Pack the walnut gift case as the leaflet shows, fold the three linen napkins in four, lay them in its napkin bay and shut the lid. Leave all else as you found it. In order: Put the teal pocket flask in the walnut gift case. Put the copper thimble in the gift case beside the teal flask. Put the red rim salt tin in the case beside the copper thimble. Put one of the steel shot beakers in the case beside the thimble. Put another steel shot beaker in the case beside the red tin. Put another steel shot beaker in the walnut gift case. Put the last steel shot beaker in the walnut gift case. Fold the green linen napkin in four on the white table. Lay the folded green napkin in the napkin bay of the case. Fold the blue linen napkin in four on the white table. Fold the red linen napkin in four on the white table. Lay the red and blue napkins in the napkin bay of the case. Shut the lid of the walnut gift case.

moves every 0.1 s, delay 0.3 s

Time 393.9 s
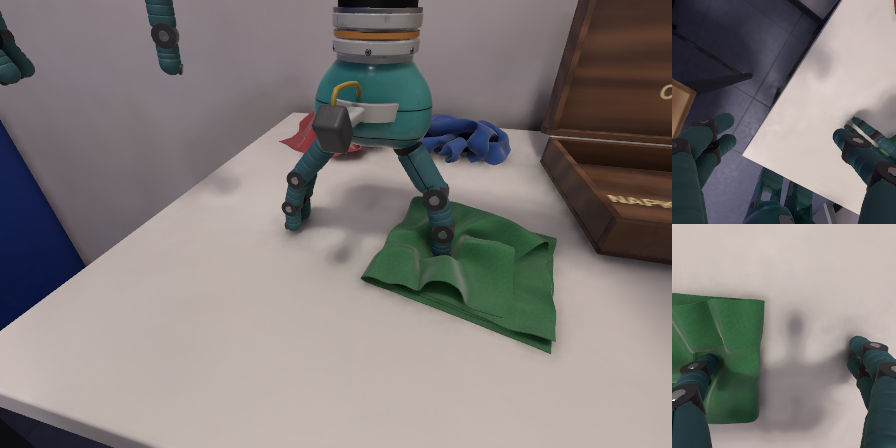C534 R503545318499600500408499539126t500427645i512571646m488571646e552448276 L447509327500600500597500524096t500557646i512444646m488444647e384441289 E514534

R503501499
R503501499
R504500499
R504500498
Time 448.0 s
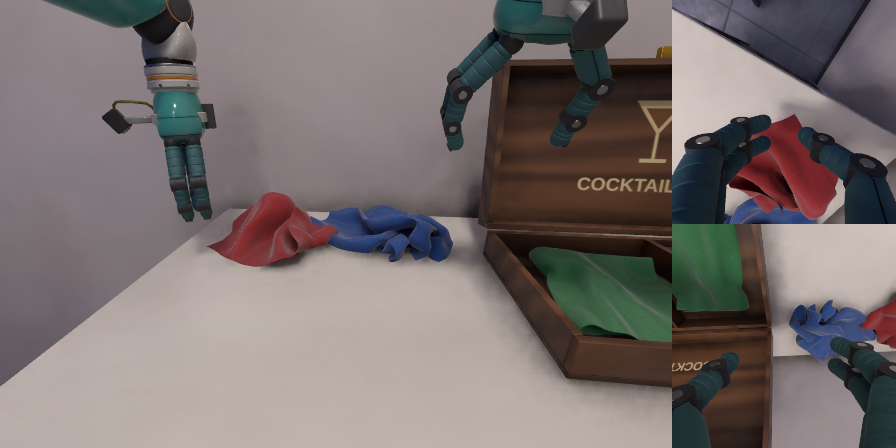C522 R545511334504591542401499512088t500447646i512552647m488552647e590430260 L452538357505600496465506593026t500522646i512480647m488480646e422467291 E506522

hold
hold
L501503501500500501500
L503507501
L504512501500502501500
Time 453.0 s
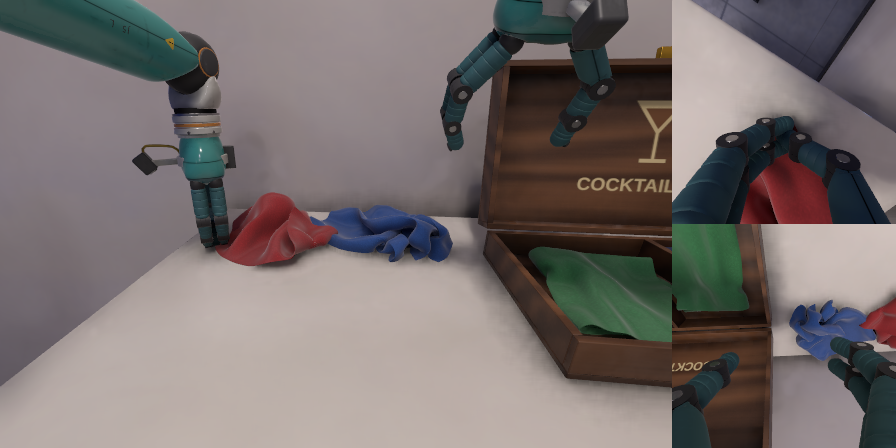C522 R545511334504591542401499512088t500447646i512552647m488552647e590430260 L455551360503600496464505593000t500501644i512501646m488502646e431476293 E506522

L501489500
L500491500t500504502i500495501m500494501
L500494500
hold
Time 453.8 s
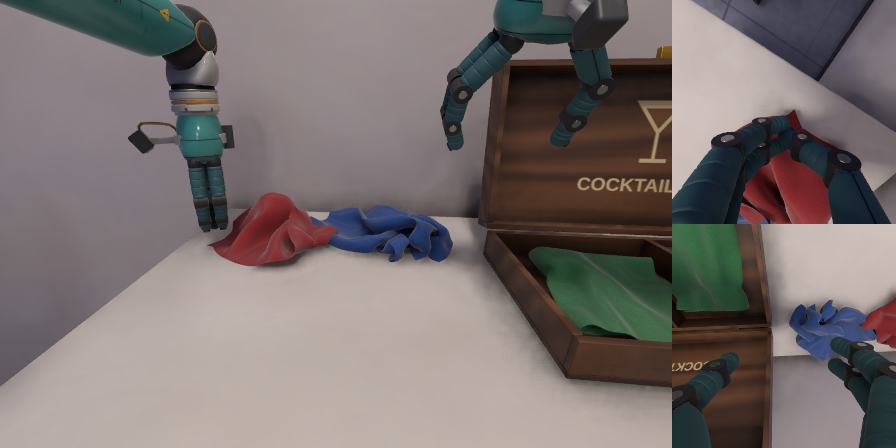C522 R545511334504591542401499512088t500447646i512552647m488552647e590430260 L456544360503600496464505593000t500503644i512497646m488497646e430473292 E506522

Lt500502500
Lt500503500m500498500
Lt500509501i500492501m500491501
Lt500518502i500485501m500484502
Lt500519502i500485500m500484501
Li500486500m500487500
Li500492500
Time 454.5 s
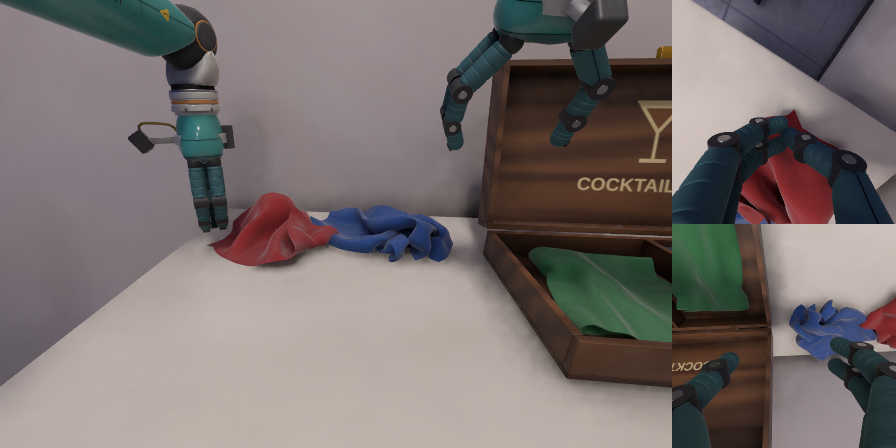C522 R545511334504591542401499512088t500447646i512552647m488552647e590430260 L456544360503600496464505593004t500512645i512490647m488490647e430473292 E506522

hold
hold
hold
Lt500499500m500501500
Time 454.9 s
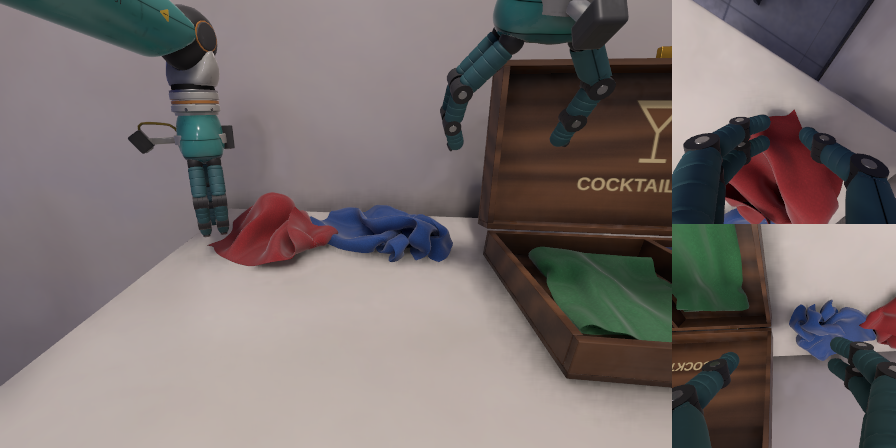C522 R545511334504591542401499512088t500447646i512552647m488552647e590430260 L456544360503600496464505593030t500524646i512477647m488477647e430473292 E506522

Li500501500
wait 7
L501501500500502500500t500499500i500501500m500501500
L501502500500503501500t500494499i500505499m500505499
L501503500499503501500t500497500i500502500m500503500
L501504500499503500500t500494498i500505499m500504499
L501504499499504500500t500501500i500500501m500500501
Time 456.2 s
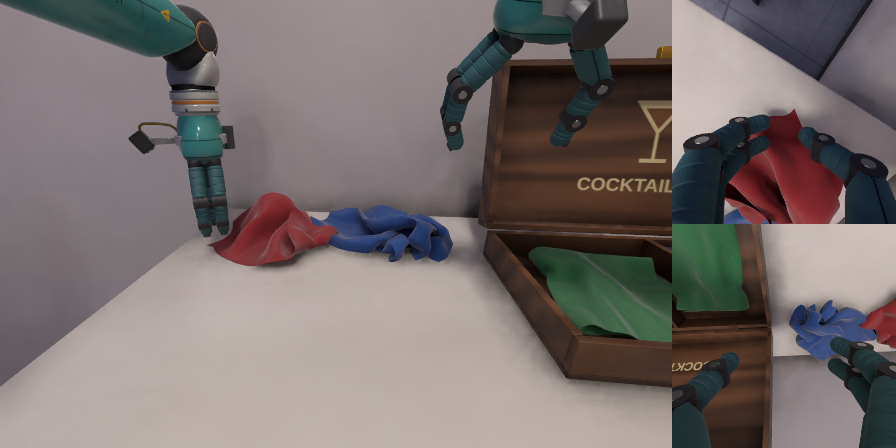C522 R545511334504591542401499512088t500447646i512552647m488552647e590430260 L456545360502600496466504594025t500522645i512480647m488479647e430473292 E506522

L501504500499504501500i500499500m500499500
L502504500499504501500
L502504499500504501500
L501505500500504501500
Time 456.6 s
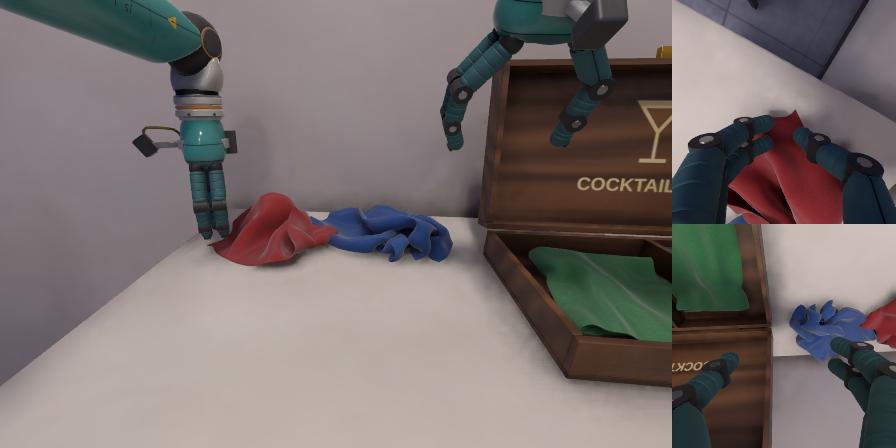C522 R545511334504591542401499512088t500447646i512552647m488552647e590430260 L456546360501600494471506595021t500519645i512482647m488481647e433475293 E506522

L501506500499504500500
L501507500
L500507500
L500507500
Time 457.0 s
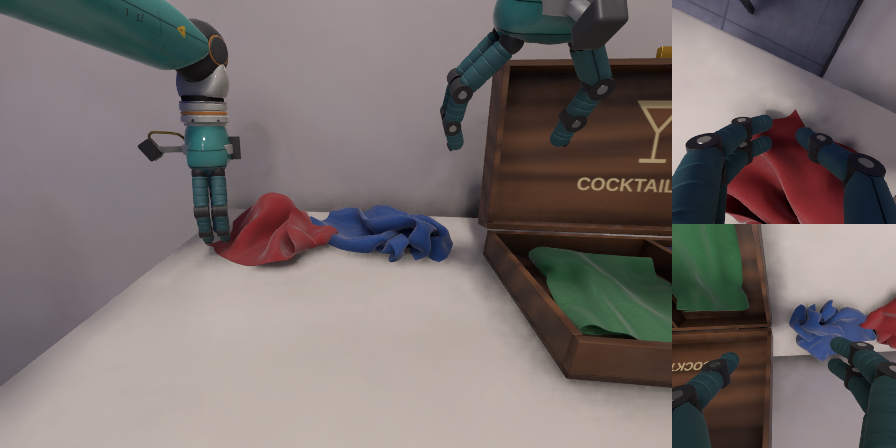C522 R545511334504591542401499512088t500447646i512552647m488552647e590430260 L457548359500600493477507597022t500520645i512481646m488481646e436477293 E506522

L500507500
L500504500
hold
Lt500498499i500503499m500503499
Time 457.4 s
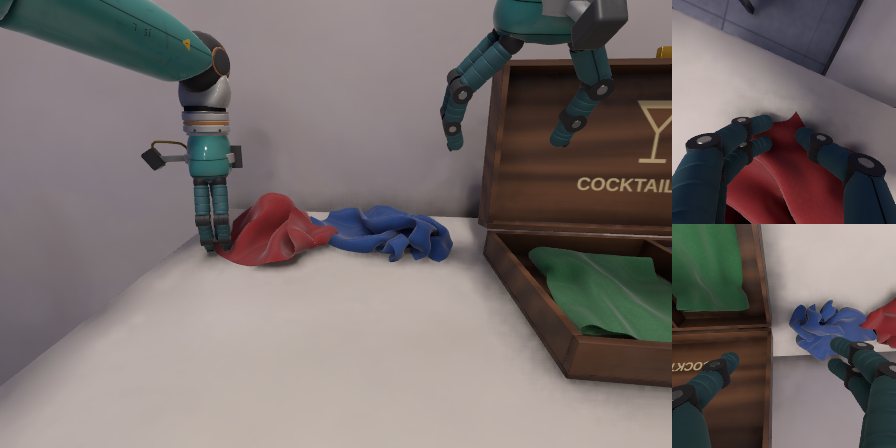C522 R545510334504591542401499512088t500447646i512552647m488552647e590430260 L457551359500600493477506597022t500520645i512481646m488481646e437479293 E506522

Lt500494499i500505499m500505499
Lt500492498i500508498m500507498
Lt500486495i500512496m500512496
Lt500482492i500516494m500516494
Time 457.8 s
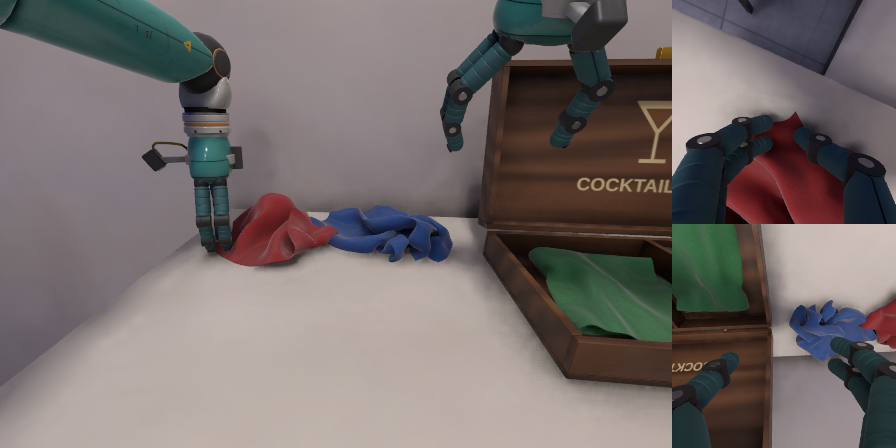C522 R544506337504591542401499511088t500447646i512552647m488552647e590425263 L456546362500600494476506597017t500517643i512483646m488483646e437474295 E506522

Lt500485493i500513495m500513495
Lt500490496i500510497m500510497
hold
Lt500508507i500496505m500496505
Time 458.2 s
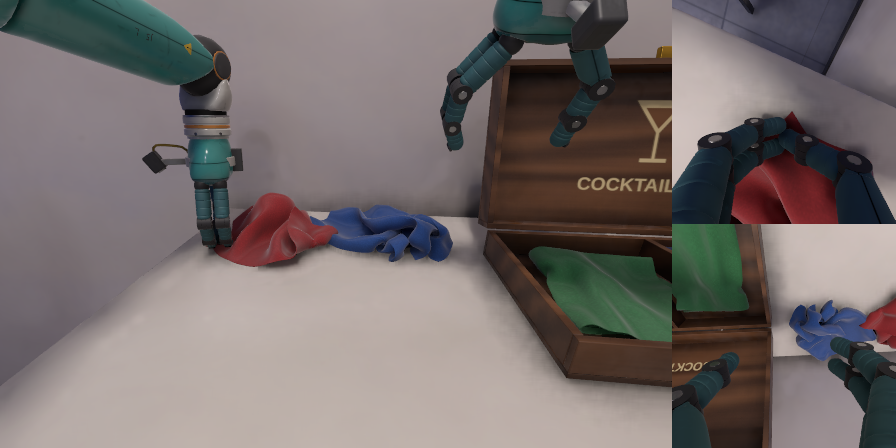C522 R545510334504591542401499512088t500447646i512552647m488552647e590430260 L457552359500600493477507597000t500502638i512495642m488495642e437479293 E506522

Lt500507506i500497504m500497504
Lt500505505i500500503m500499503
Lt500500502i500503501m500502501
Lt500498502i500504501m500503501
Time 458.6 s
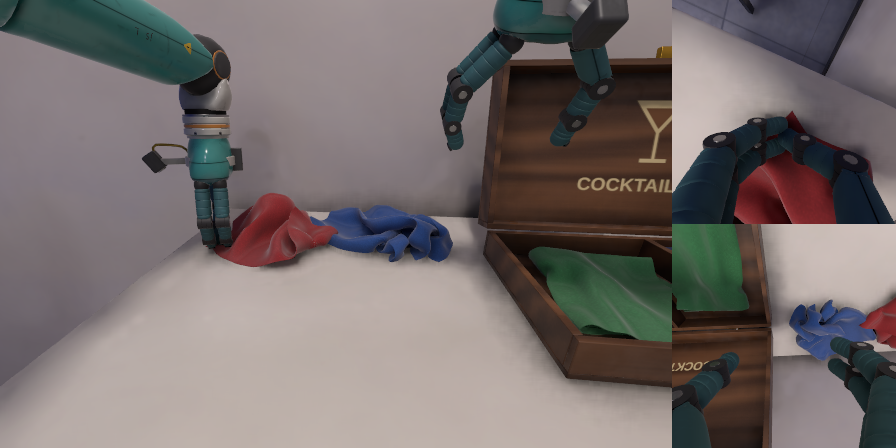C522 R545510334504591542401499512088t500447646i512552647m488552647e590430260 L457551359500600493477507597000t500506643i512494646m488494645e437479293 E506522

Lt500497501i500505500m500504500
Lt500496501m500505500
Lt500493496i500508496m500507497
L500504499t500484491i500515492m500514493
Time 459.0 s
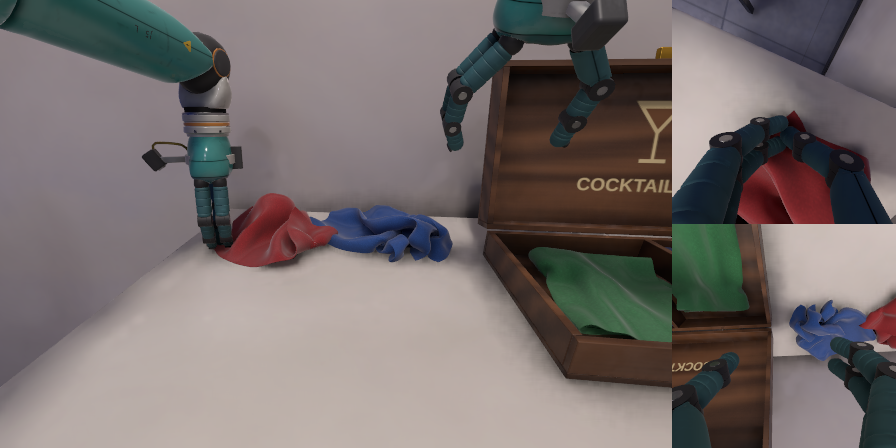C522 R544506337504591542401499511088t500447646i512552647m488552647e590425263 L456546362500600493476506597000t500505645i512496648m488496647e437474295 E506522

Lt500476485i500522488m500520489
Lt500477486i500520489
Lt500479487
Li500518490
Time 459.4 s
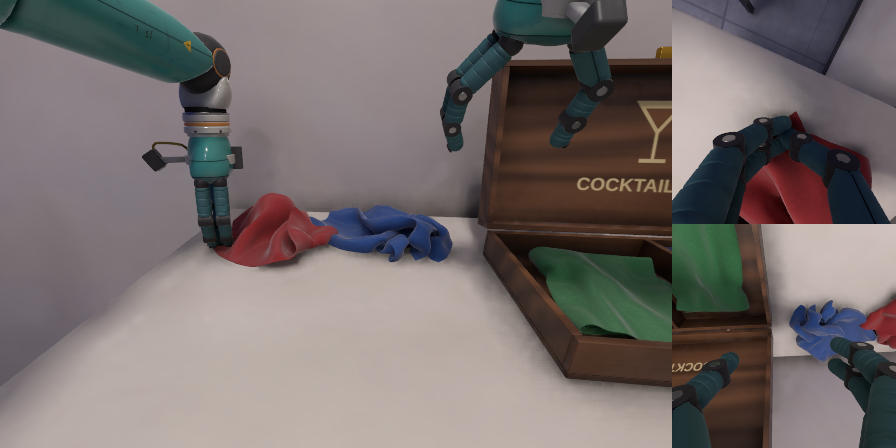C522 R545511334504591542401499512088t500447646i512552647m488552647e590430260 L457551359500600493477507597000t500501644i512500646m488499646e437479293 E506522

hold
L500499500501501501500
L500496499501502501500
L501492499501503500500
L501489499501504500500
L501490498501504500500
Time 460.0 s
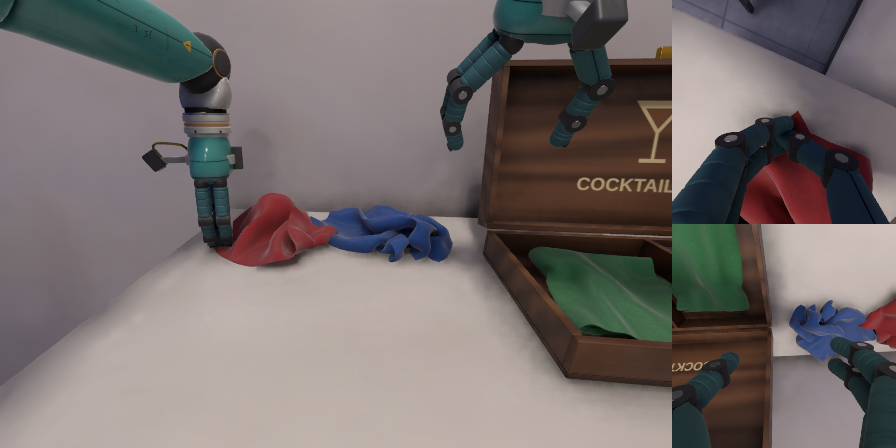C522 R545511334504591542401499512088t500447646i512552647m488552647e590430260 L457551359499600494478506597000t500501644i512501646m488499646e435477293 E506522

L501493498501503500500
L500496499t500505502i500495501m500497501
hold
L500500500t500503501
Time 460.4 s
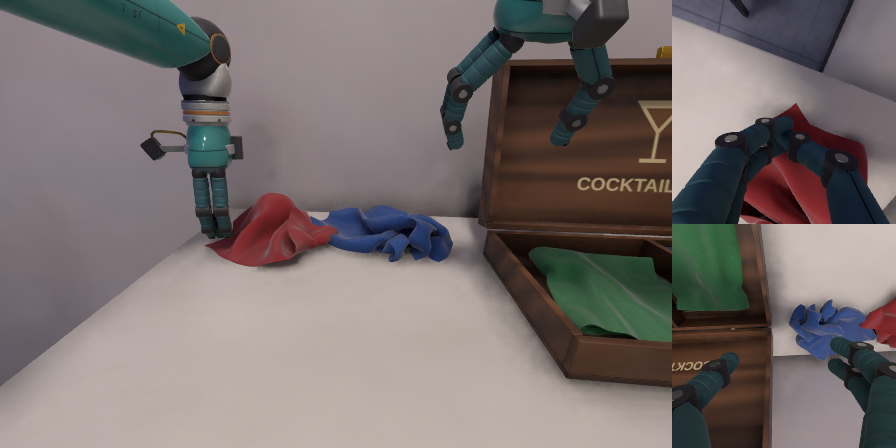C522 R545510334504591542401499512088t500447646i512552647m488552647e590430260 L457546359499600496483504599000t500501644i512501646m488499646e431473293 E506522

Lt500502500i500498500m500499500
hold
Li500499500
Li500498500
Lt500510501i500490501m500491500
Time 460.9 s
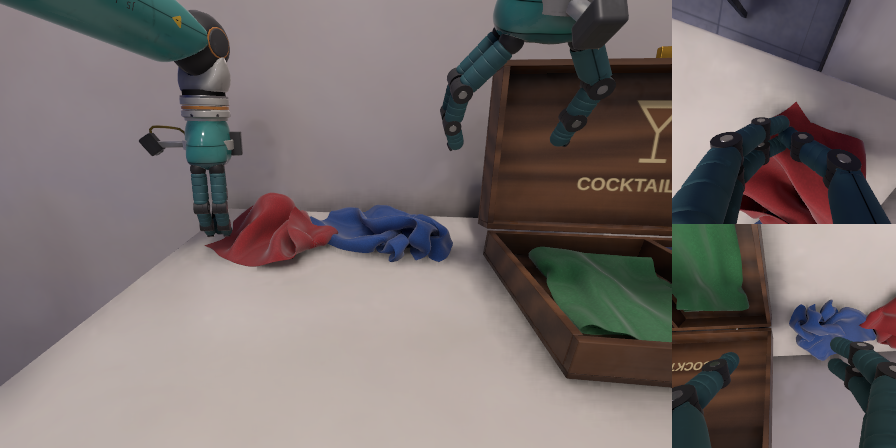C522 R545510334504591542401499512088t500447646i512552647m488552647e590430260 L458546359499600496484504599000t500504645i512497646m488496647e431473293 E506522

Lt500521501i500479501m500482500
Lt500524500i500476500m500479500
Lt500518500i500481500m500481500
Lt500510500
Lt500504500i500496500
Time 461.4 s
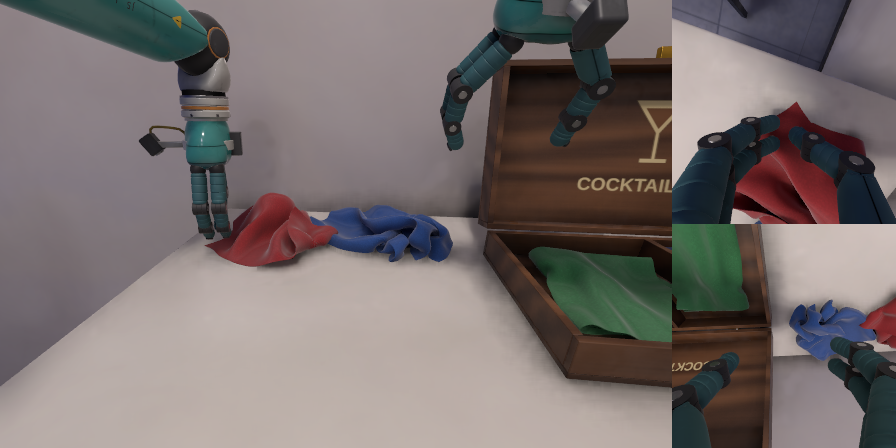C522 R545511334504591542401499512088t500447646i512552647m488552647e590430260 L458546359499600496484504599024t500522646i512480647m488482647e431473293 E506522

Lt500501500
hold
hold
hold
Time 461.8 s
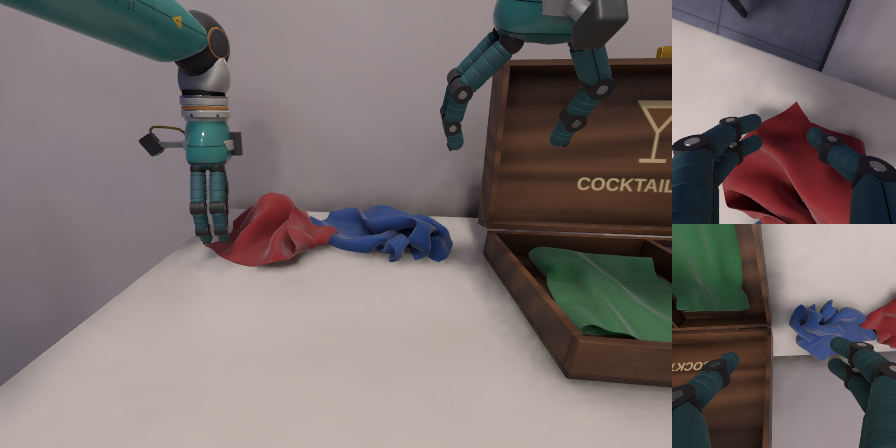C522 R545511334504591542401499512088t500447646i512552647m488552647e590430260 L458546359499600496484504599044t500531645i512470647m488470647e431473293 E506522

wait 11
L501501500500499500500
L501503499500498500500
L501504498500497500500
L501504498500496500500
L502505498500495500500
L502505498500495500500
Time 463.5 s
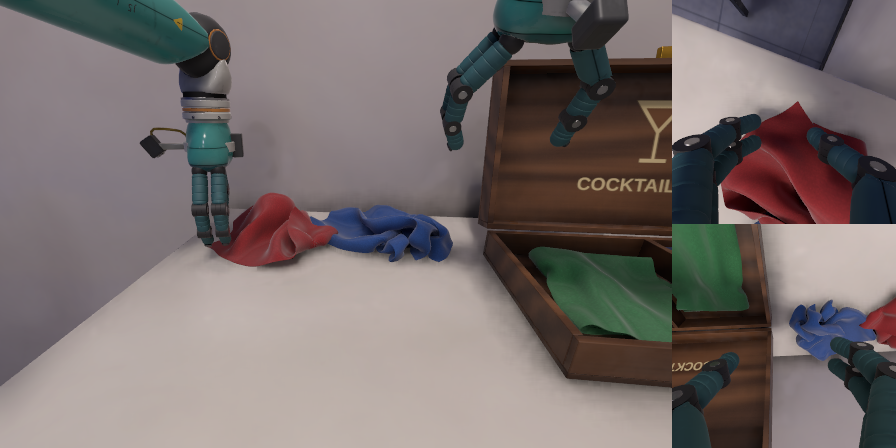C522 R545511334504591542401499512088t500447646i512552647m488552647e590430260 L458547358499600496481504598044t500531645i512470647m488470647e431473293 E506522

L502506498501497500500
L501507499501498500500
L500507499
L501506500
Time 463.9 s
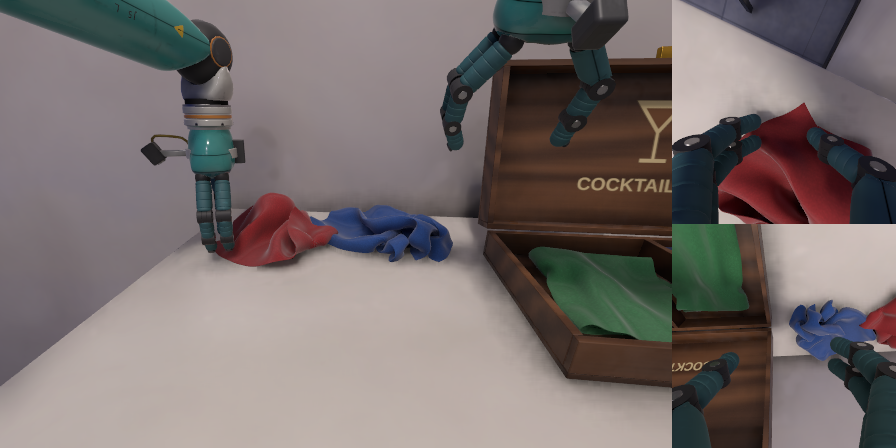C522 R545511334504591542401499512088t500447646i512552647m488552647e590430260 L459549357499600496475503597044t500531645i512470647m488470647e430474292 E506522

hold
hold
L500503500499500500500
hold
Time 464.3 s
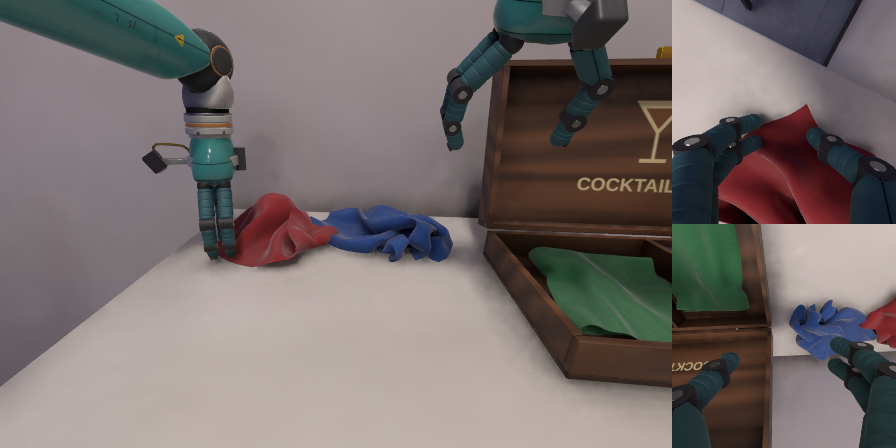C522 R545511334504591542401499512088t500447646i512552647m488552647e590430260 L459551357499600497474503596044t500531645i512470647m488470647e430475292 E506522

hold
Lt500497501i500505500m500504500
Lt500496501i500506500m500505500
Li500506500m500505500
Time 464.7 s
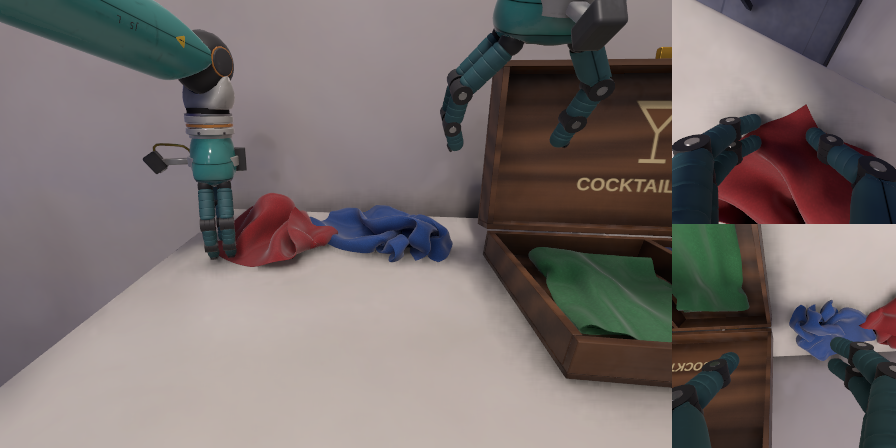C522 R544506337504591542401499511088t500447646i512552647m488552647e590425263 L458546360499600497473503596043t500530645i512470647m488470647e430470295 E506522

Lt500495500i500506500m500505500
Lt500494500i500506500m500505500
Li500506500m500505500
Lt500494500i500506500m500505500
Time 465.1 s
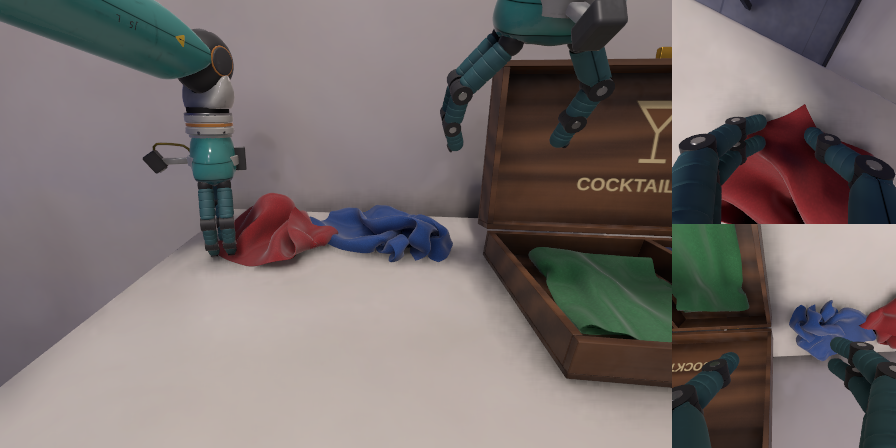C522 R544506337504591542401499511088t500447646i512552647m488552647e590425263 L458546360499600497473502596035t500528646i512477647m488475647e430470295 E506522

Lt500494500i500506500m500505500
Lt500494500i500506500m500505500
Lt500494500i500506500m500505500
L500503498t500494500i500506500m500505500
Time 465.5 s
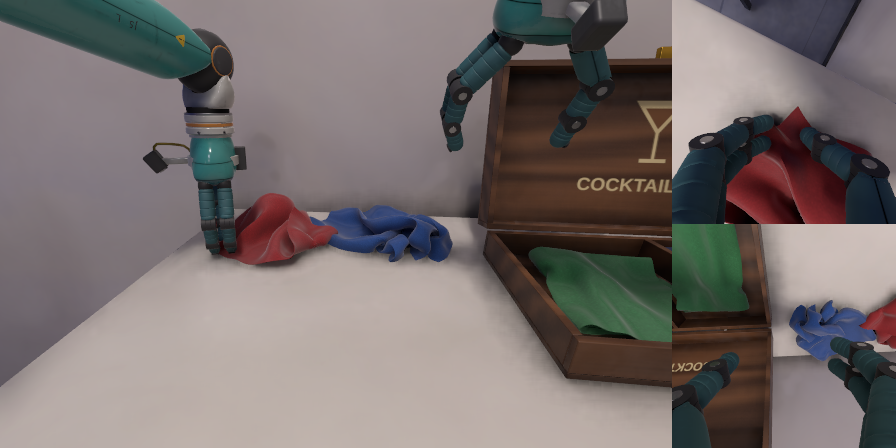C522 R545511334504591542401499512088t500447646i512552647m488552647e590430260 L459551358499600497474502596024t500523646i512484647m488481647e431475293 E506522

Lt500494500i500506500m500505500
Lt500494500i500506500m500505500
L500503498t500494500i500506500m500506500
Lt500494500i500507500m500506500
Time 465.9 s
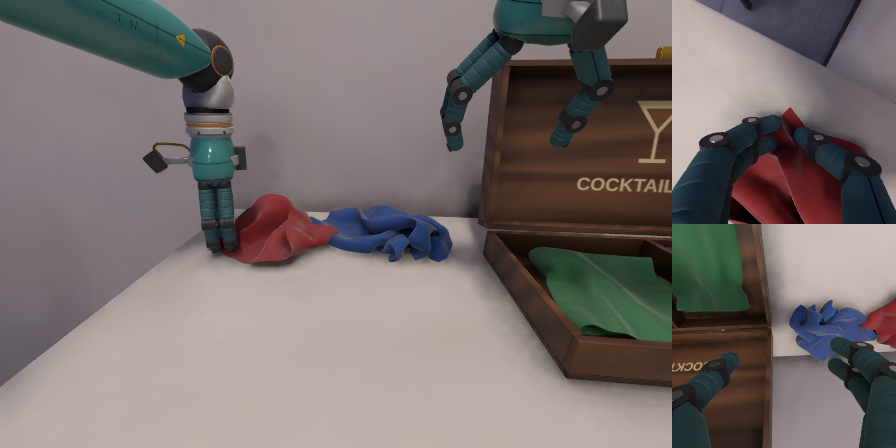C522 R545511334504591542401499512088t500447646i512552647m488552647e590430260 L459551358499600497474503596011t500517646i512491647m488487647e431475293 E506522

Lt500494500i500506499m500506500
Lt500494500m500506500
Lt500494499m500506499
Lt500493499m500506499
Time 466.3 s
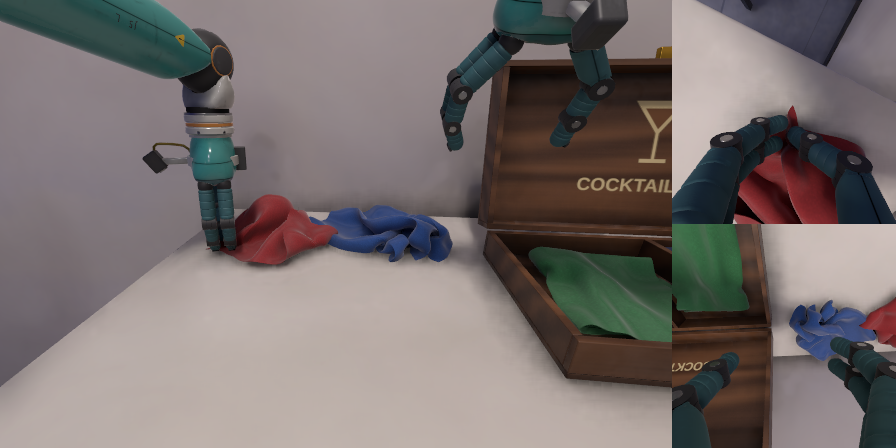C522 R545511334504591542401499512088t500447646i512552647m488552647e590430260 L459551358499600497474503596000t500511646i512497648m488493647e431475293 E506522

Lt500494497i500505497m500504498
Lt500485493i500513494m500511495
Lt500477487i500520490m500518491
Lt500474485i500521488m500519489
Li500520489
Lm500518490
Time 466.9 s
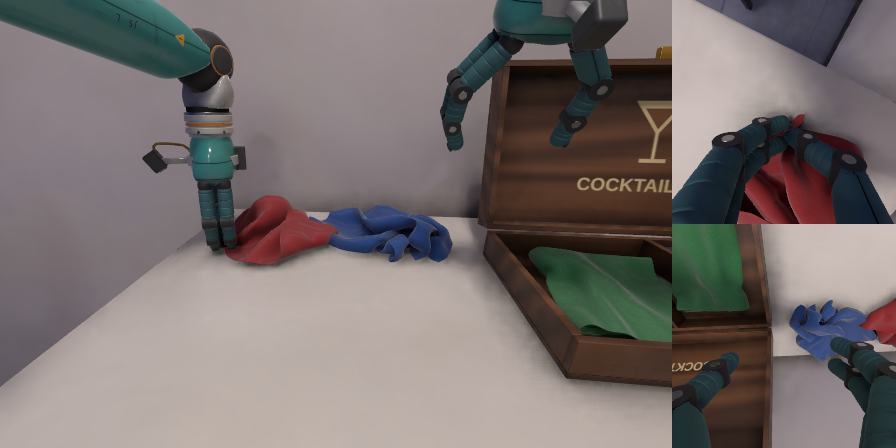C522 R545511334504591542401499512088t500447646i512552647m488552647e590430260 L459551357499600497474503596000t500508646i512499647m488498646e431475293 E506522

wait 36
L500500499
L500496499500500500500
L500490499501500500500
L500485499502500500500
L501484498502499499500
L501483497502499498500
